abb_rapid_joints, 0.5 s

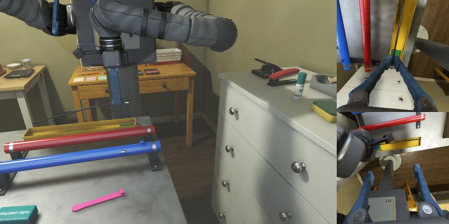R joints 117 34 -77 122 -100 126 -135, 327 -94 318, 0 0 -100, 8 -100 0, 124. L joints 83 19 -79 113 -137 125 -37, 403 0 110, 0 0 -100, -100 -5 0, 2. Camera 1113 66 390, -90 12 -42, 14 99 -2
T_ROB_R: MoveAbsJ [116.8,33.6,-76.6,121.6,-99.7,125.5,-135.0], vmax, fine, tool0;
T_ROB_R: g_MoveTo 124.0;
T_ROB_L: MoveAbsJ [83.1,18.6,-78.8,113.5,-136.7,125.5,-37.0], vmax, fine, tool0;
T_ROB_L: g_MoveTo 1.8;

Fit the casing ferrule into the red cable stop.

T_ROB_L: MoveAbsJ [84.9,17.5,-80.1,96.9,-136.2,122.7,-49.0], vmax, fine, tool0;
T_ROB_L: g_MoveTo 0.0;
